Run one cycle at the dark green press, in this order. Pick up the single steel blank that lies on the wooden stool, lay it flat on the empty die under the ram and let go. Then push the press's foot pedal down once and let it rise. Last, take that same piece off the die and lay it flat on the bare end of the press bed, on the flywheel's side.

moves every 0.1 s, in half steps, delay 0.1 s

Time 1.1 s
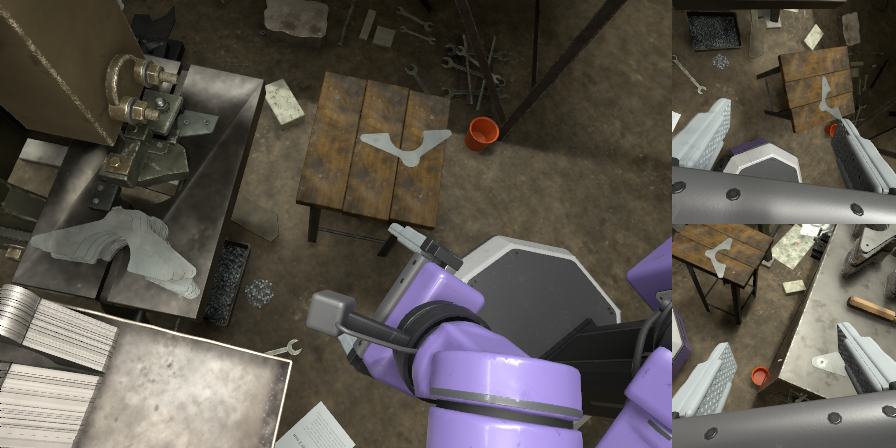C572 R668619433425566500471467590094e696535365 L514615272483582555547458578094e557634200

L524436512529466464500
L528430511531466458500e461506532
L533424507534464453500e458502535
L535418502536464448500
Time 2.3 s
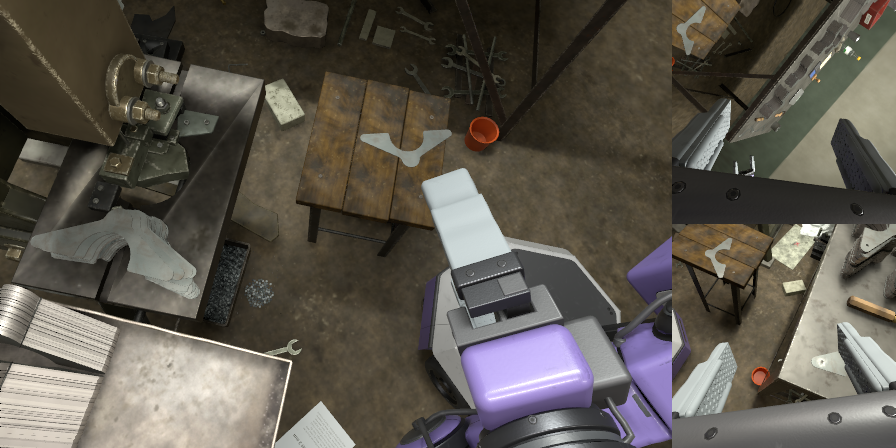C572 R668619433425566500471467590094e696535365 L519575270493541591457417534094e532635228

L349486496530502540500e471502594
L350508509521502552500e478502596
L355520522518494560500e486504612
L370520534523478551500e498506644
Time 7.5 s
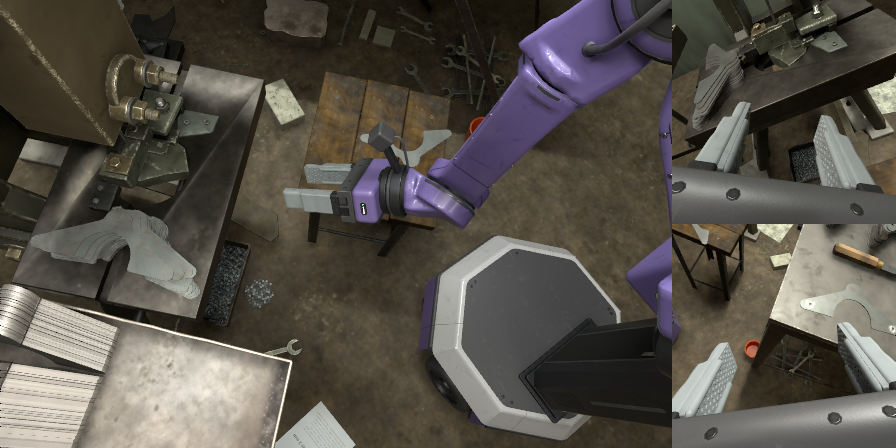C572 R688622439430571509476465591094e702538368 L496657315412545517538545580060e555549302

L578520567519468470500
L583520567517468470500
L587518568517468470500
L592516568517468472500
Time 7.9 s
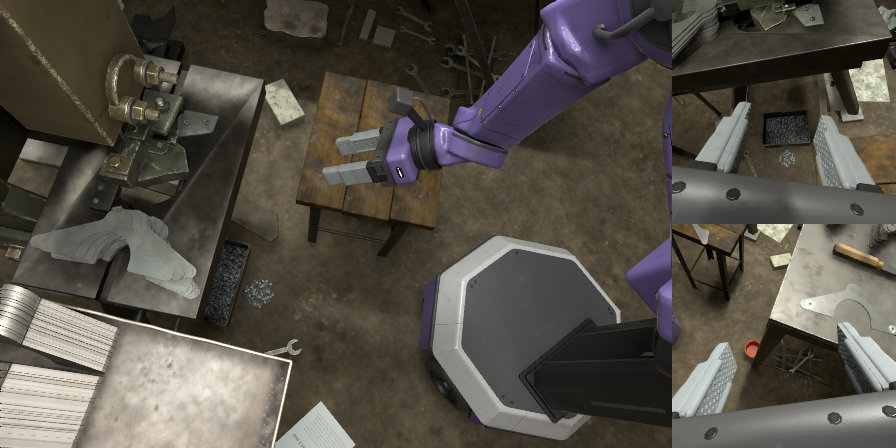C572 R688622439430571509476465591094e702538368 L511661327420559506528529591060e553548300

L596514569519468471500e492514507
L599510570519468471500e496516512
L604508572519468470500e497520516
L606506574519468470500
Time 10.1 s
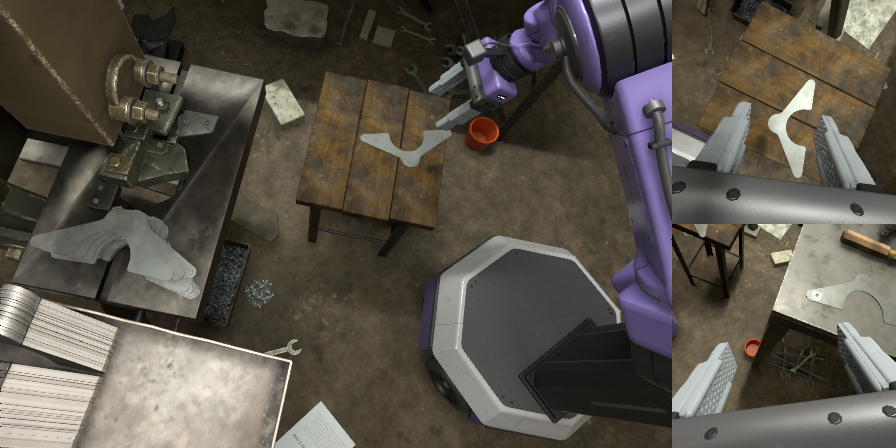C572 R688633439430571509476465591094e703549369 L554675357450586494489500599060e554569308

R500548500e500550500 L500548500e500548500
R499548498e500550500 L500548500e500550500
R499550498e500550500 L500550500e499550498
R500550500e500550500 L500550500e500550500
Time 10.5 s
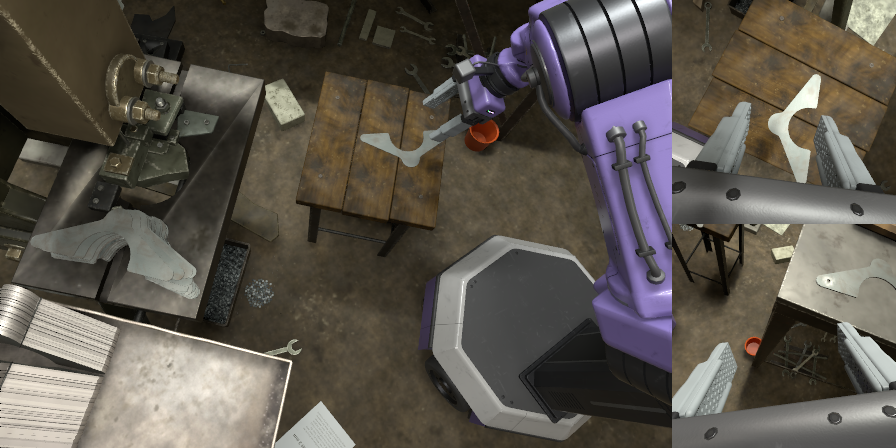C572 R688642439430571509476465591094e703558369 L554684357450586494489500599060e554578308

R500546500e499548498 L500546500e499548498
R500548500e500548500 L500548500e499548498
R500548500e499548498 L500548500e499548498
R500548500e500550500 L500548500e500548500
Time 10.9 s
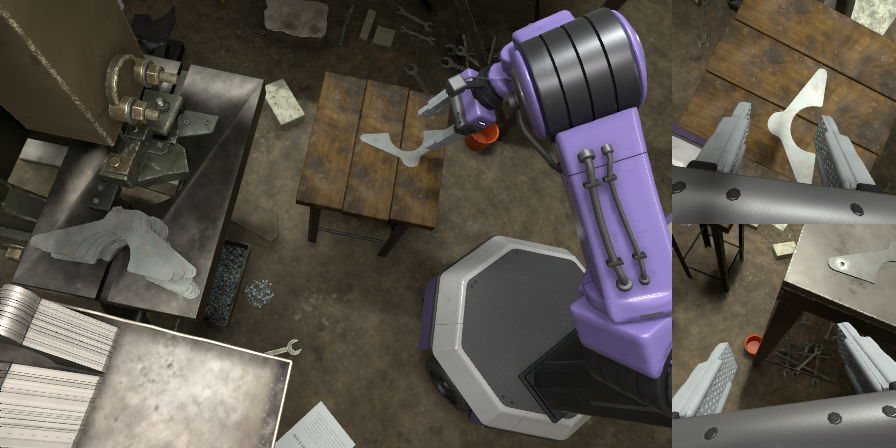C572 R689651439430571509476465591094e703567369 L554693357450586494489500599060e554587308

R500548500e499548498 L500548500e499548498
R500548500e500548500 L500548500e500548500
R499544498e499546498 L499546498e499546498
R500536500e498544494 L500536500e500540494
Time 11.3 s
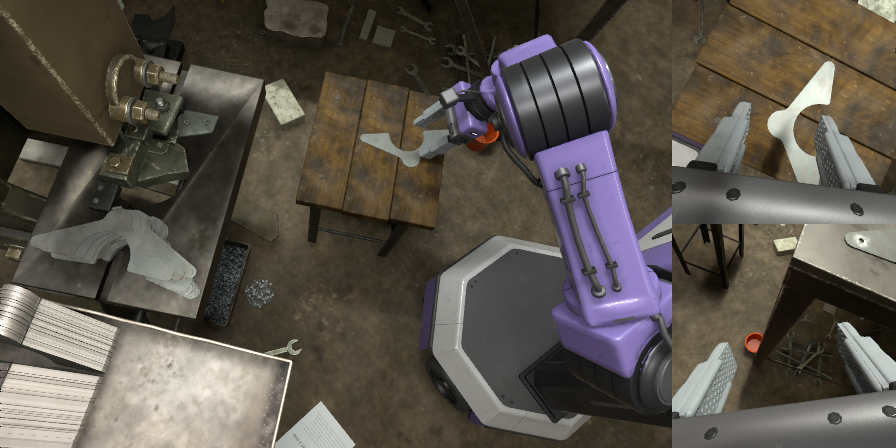C572 R689660439430571509476465591094e703575368 L554702357450586494489500599060e554595308

R500520500 L500520500
hold
hold
hold
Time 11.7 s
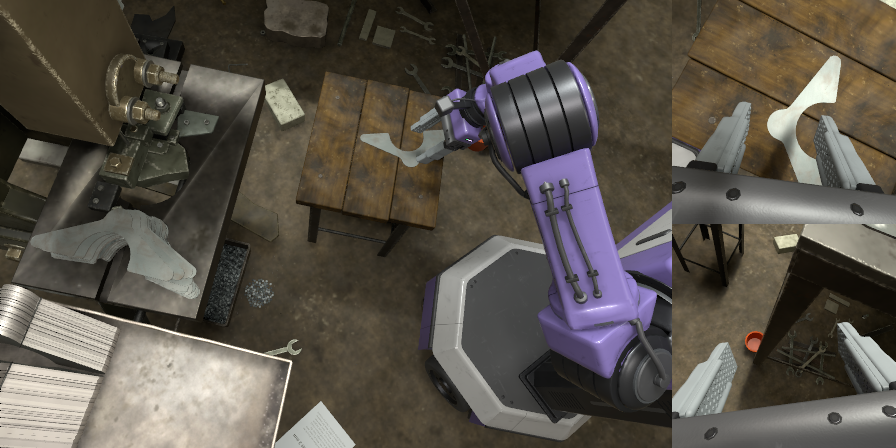C572 R688663439430571509476465591094e702579368 L554705357450586494489500599060e554598308

hold
hold
L500504500500500500494
L496520501
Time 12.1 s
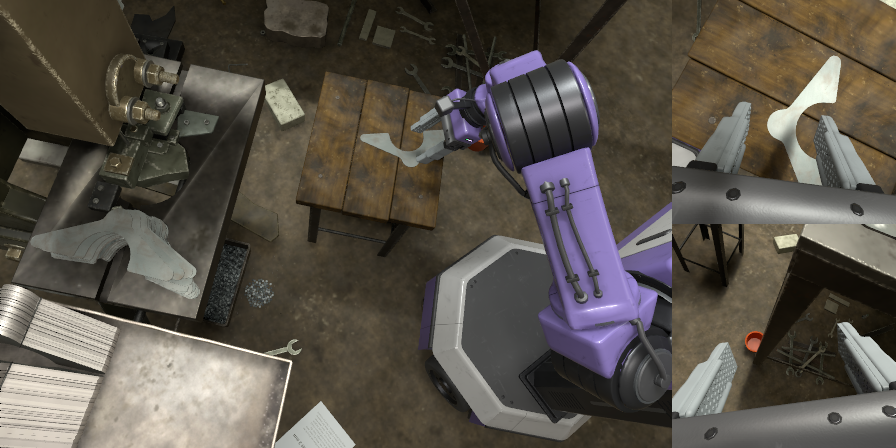C572 R688663439430571509476465591094e702579368 L554705357450586494489500599060e554598308

L493540503
L488558502
L487566505502500499500
L491562503
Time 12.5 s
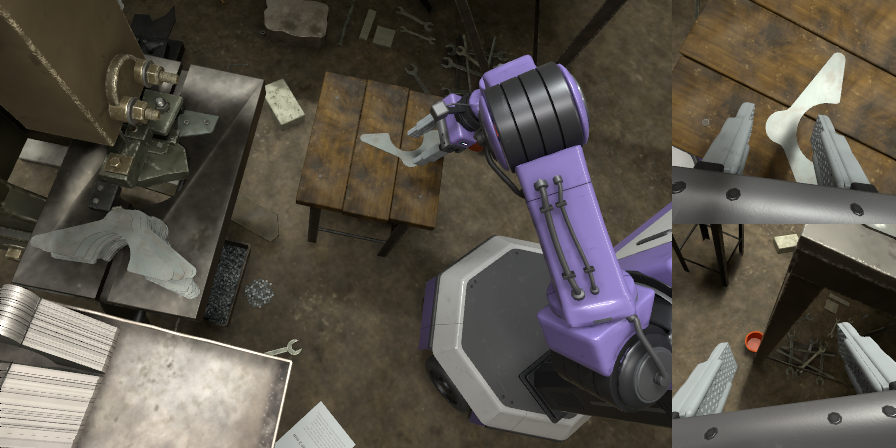C572 R689663439430571509476465591094e702579368 L552712358450586494489501599054e553605311

L494552502
L498536501
L500524500
L500512500
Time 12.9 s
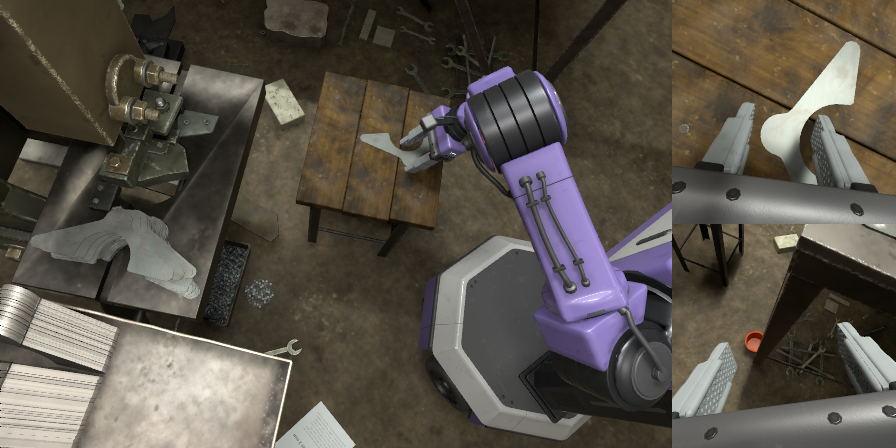C572 R688663439430571509476465591094e702579368 L551721358450587495489500599054e553610313

hold
hold
L500506500499500498490
L500504500
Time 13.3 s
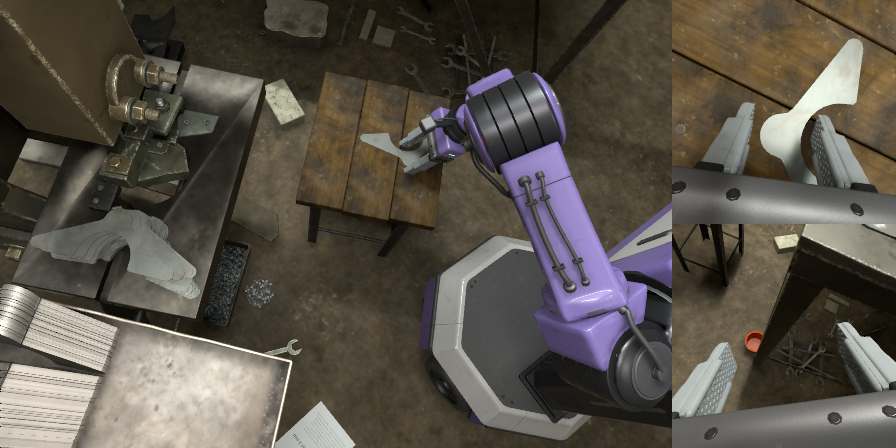C572 R689663439430571509476465591094e702579368 L552721358450586495489500599054e553610313

hold
hold
hold
L499504498500500500460
L499504498500500500460
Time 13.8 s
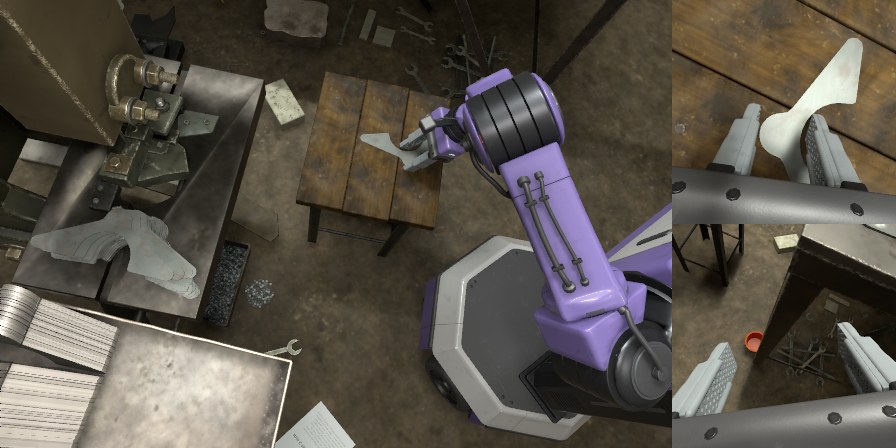C572 R689663439430571509476465591094e702579368 L552721358450587495489500599038e553610313

L499504498500500500490
L499504498500500500490
L499492498500500500490
L499472498
L497438499
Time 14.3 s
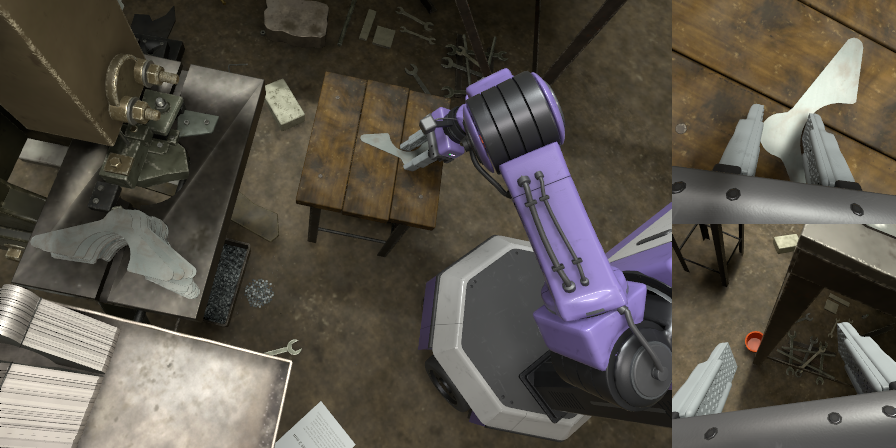C572 R688663439430571509476465591094e702579368 L552720358450587495489500599038e553609312

L497406499e500432466
L487386494
L474380486500502500500
L452388475500504500500
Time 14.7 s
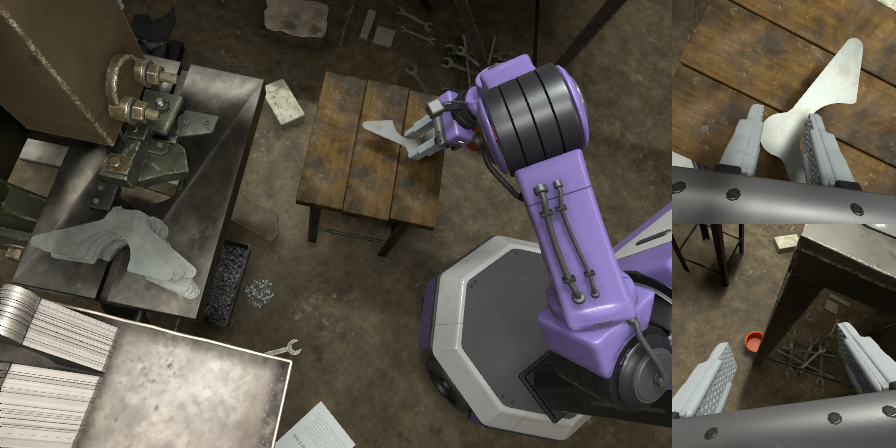C572 R689663439430571509476465591094e702579368 L549702357450587495490500599038e551596305

L431404464500508500500
L412422454500510500500
L400436450500510500500
L397444447498510501500e463464405
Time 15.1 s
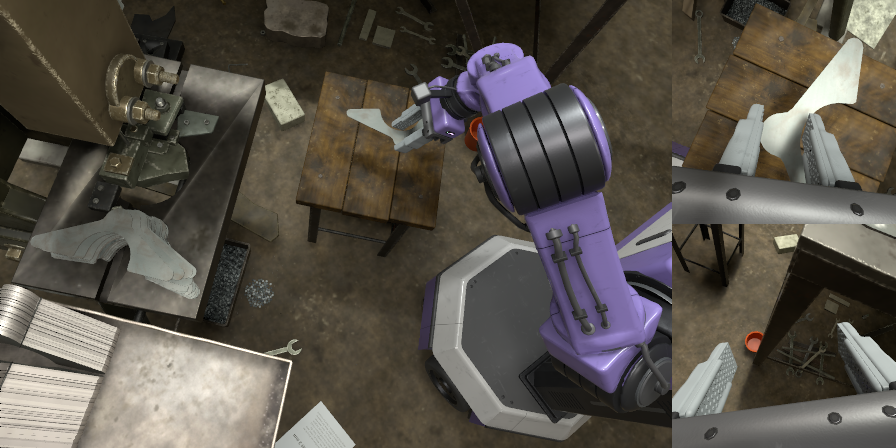C572 R688663439430571509476465591094e702579368 L535687350451587498496499600038e544586288

L394448445498510501500e467470406
L394450445499512503500e471476404
L394450445501512502500e472484402
L394450445501512502500e476492402
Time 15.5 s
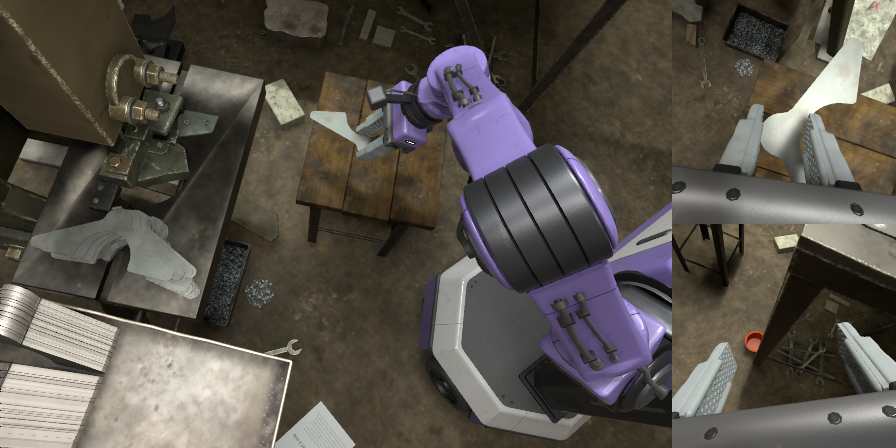C572 R689663439430571509476465591094e702579368 L517678340450587502503500600038e538582271

L394448445500512500500e481496404
L394452445500512500500
L392458444499510503500
L391468442499510503500
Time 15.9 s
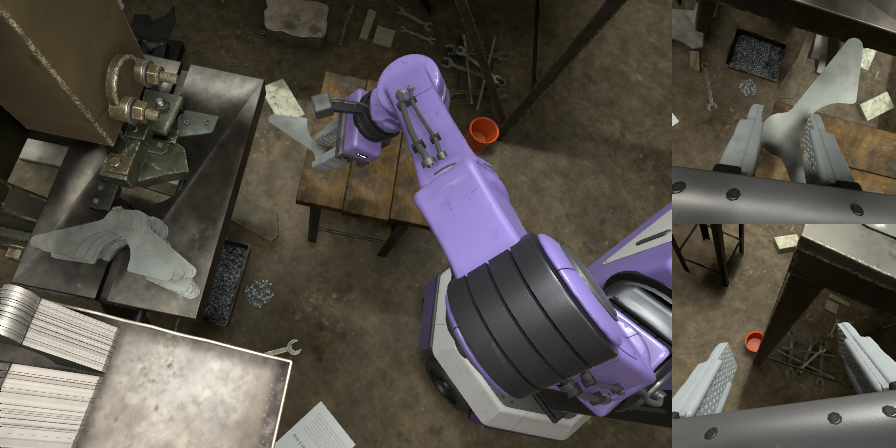C572 R688663439430571509476465591094e702579368 L500670332451587505510499600038e535581257

L388476439499508503500
L388488439500508500500
L386500440500508500500
L390512439501508502500
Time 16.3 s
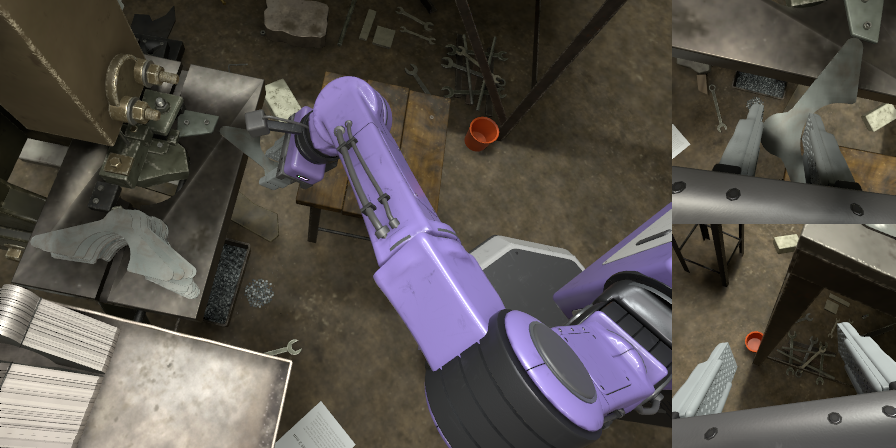C572 R688663439430571509476465591094e702579368 L478667320452587508516500599038e531587242

L393520442501506502500
L408524449501504502500
L430520460
L456514474
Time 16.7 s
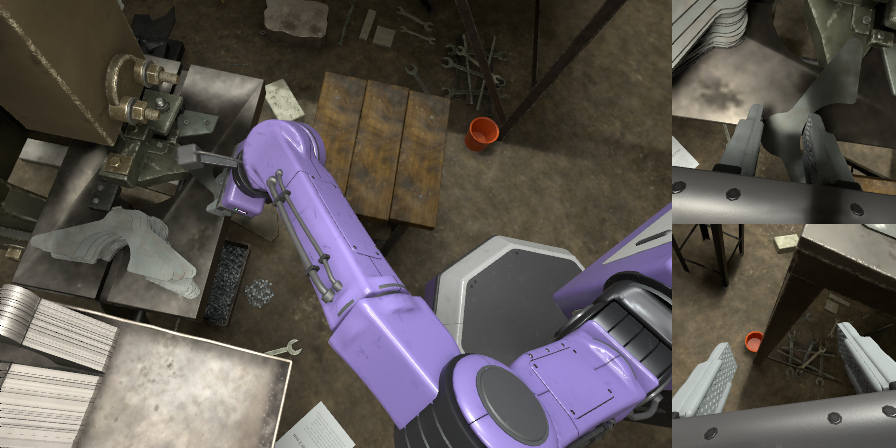C572 R688663439430571509476465591094e702579368 L461671310452587510519500598038e527594236

hold
L494500496
hold
L500498500500502500500
hold
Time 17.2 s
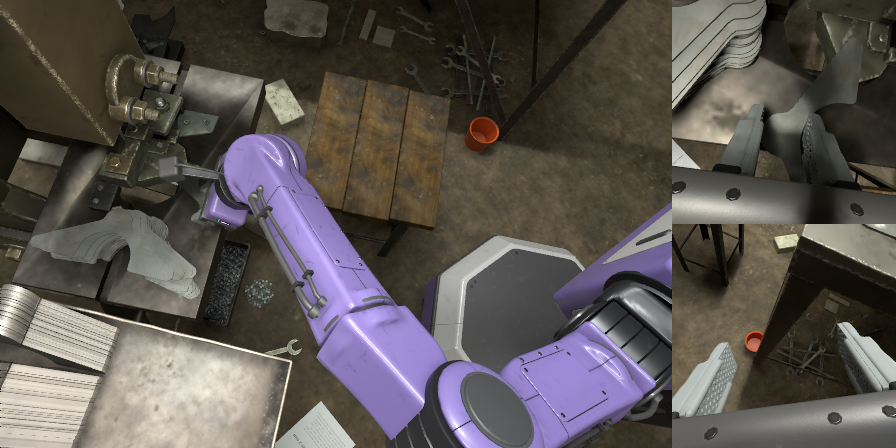C572 R688663439430571509476465591094e702579368 L458671308451587510519500598038e526595236

hold
hold
L495504504
L487510505
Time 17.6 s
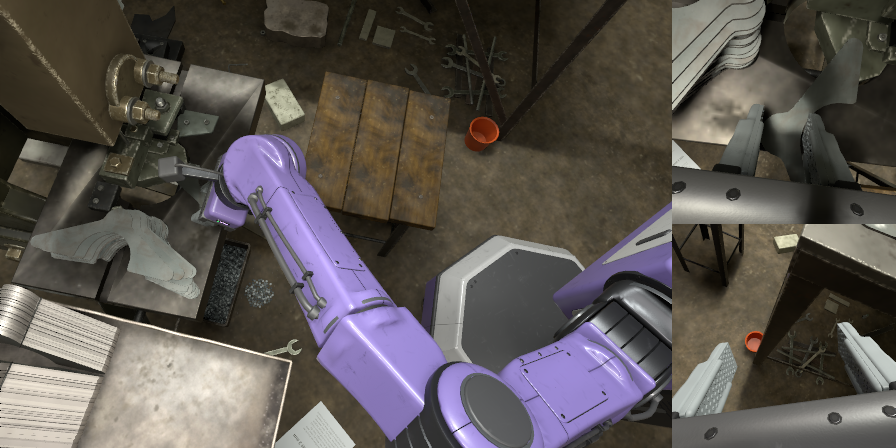C572 R688663439430571509476465591094e702579368 L458671309451587510520500598038e526595236

L483516506
L481514507
L479510508
L475506507
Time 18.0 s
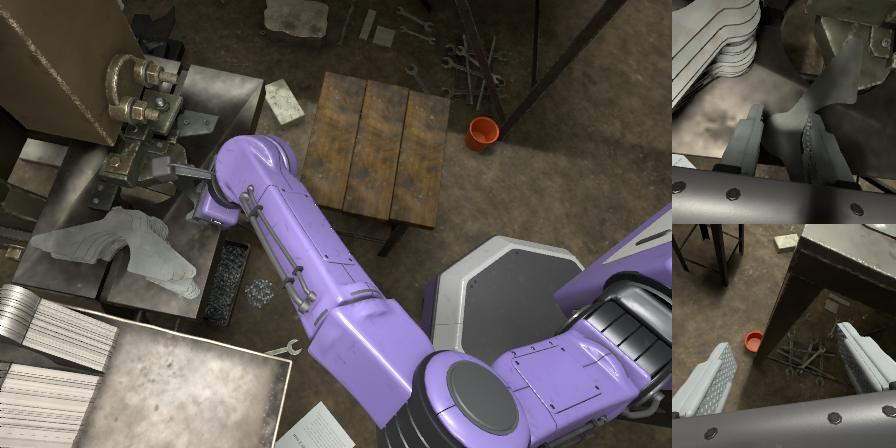C572 R688663439430571509476465591094e702579368 L455674310451587510520500598038e525596238

L473502508
L471502509
L473502508
L473502508
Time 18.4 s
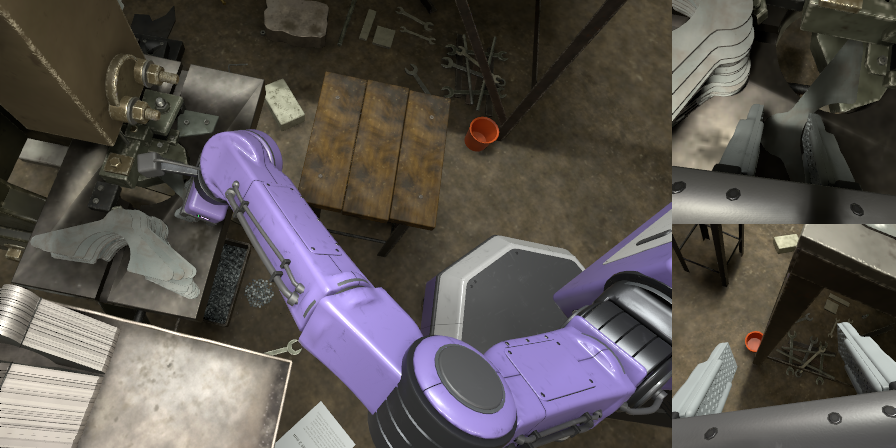C572 R689663439430571509476465591094e702579368 L450674311451587510520500598038e523598242

L476502505
L480502503
L485502501
hold
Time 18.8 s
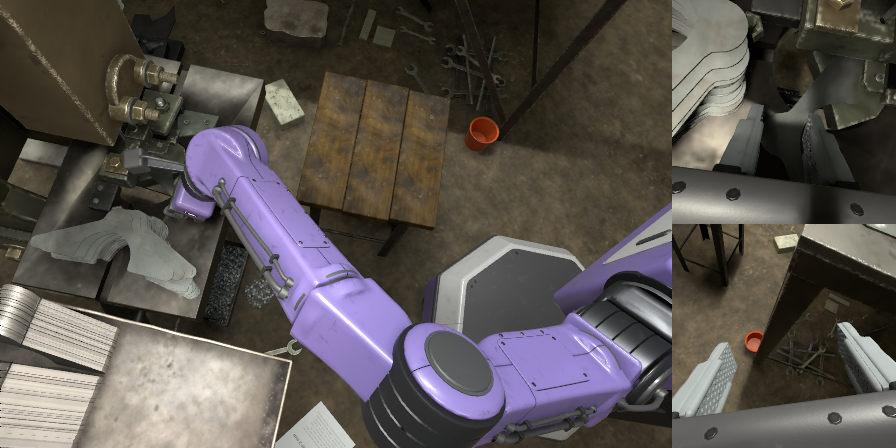C572 R689663439430571509476465591094e702579368 L446674312451587510520500598038e522600244

L498502501
hold
hold
L500502500500500500514
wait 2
